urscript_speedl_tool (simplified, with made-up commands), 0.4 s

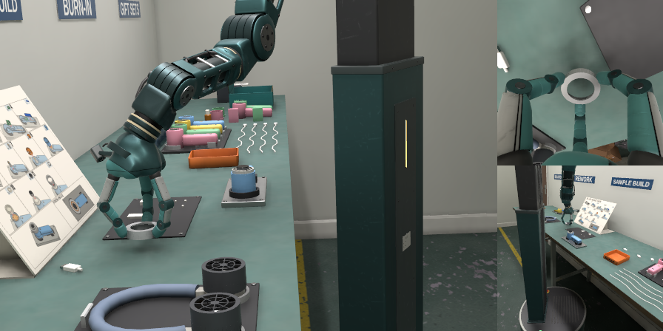R -200 338 1104, 0 100 0, 90 0 43, 52, tips 0 -33 152, 30 17 152, -30 17 152. Base. Camera 379, -1 21 98, 100 5 0

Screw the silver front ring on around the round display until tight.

speedl(in_tool([0.242, 0.033, -0.083, -0.01, 0.00, 0.48]), a=5)
rq_move(192)
set_thumb([0.000, 0.000, 0.000])
set_index([0.000, 0.000, 0.000])
set_middle([0.000, 0.000, 0.000])
set_base([0.000, 0.000, 0.000])
